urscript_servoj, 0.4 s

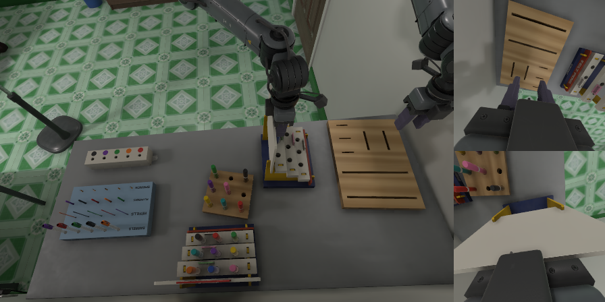R joints -20 13 -41 108 30 -83 106, 228 -98 236, 0 0 -100, -100 5 0, 32. L joints -29 0 -1 114 10 -85 -9, 260 250 253, 0 0 -100, 0 -100 0, 39. Torso joints 753. Base. Camera 617 -210 838, -47 -7 -88, 3 99 -10
servoj([-0.3456, 0.2355, -0.7113, 1.8815, 0.5207, -1.4540, 1.8475]) # right
rq_move(168) # right
servoj([-0.5029, -0.0063, -0.0241, 1.9862, 0.1823, -1.4836, -0.1656]) # left
rq_move(149) # left
set_torso([0.753])
set_base([0.000, 0.000, 0.0000])

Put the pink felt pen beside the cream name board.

servoj([-0.3140, 0.2765, -0.7578, 1.9414, 0.5481, -1.5178, 1.8735]) # right
